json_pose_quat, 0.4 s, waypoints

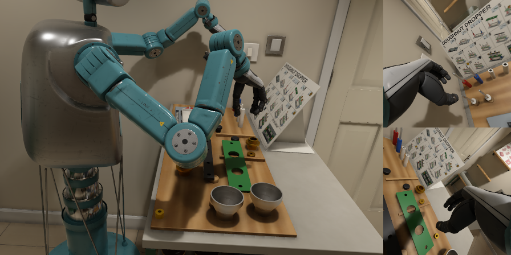R 469 -321 225, -1 -1 -100, 100 8 -1, 42, tips 15 18 124, 21 75 125, 4 75 125. L 650 199 284, 1 0 -100, -100 9 -1, 42, tips 15 -18 124, 22 -75 125, 4 -75 126. Base. Camera -11 -1029 532, 36 84 -41, 93 -37 7
{"right": {"position": [0.469, -0.321, 0.225], "rotation": [0.001, 0.677, 0.736, -0.005], "gripper": 0.042, "thumb": [0.015, 0.018, 0.124], "index": [0.021, 0.075, 0.125], "middle": [0.004, 0.075, 0.125]}, "left": {"position": [0.650, 0.199, 0.284], "rotation": [0.002, -0.676, 0.737, -0.004], "gripper": 0.042, "thumb": [0.015, -0.018, 0.124], "index": [0.022, -0.075, 0.125], "middle": [0.004, -0.075, 0.126]}, "base": [0.000, 0.000, 0.000]}

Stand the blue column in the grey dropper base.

{"right": {"position": [0.469, -0.321, 0.224], "middle": [0.004, 0.076, 0.125]}, "left": {"position": [0.696, 0.144, 0.269], "rotation": [0.147, -0.555, 0.815, 0.084]}}
